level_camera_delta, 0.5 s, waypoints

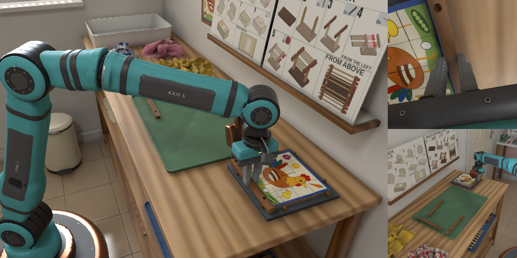R 155 589 657, 0 100 0, -93 0 -36, 17. Camera 646, 0 55 84, 100 0 0

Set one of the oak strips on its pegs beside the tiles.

R500518501500500500498
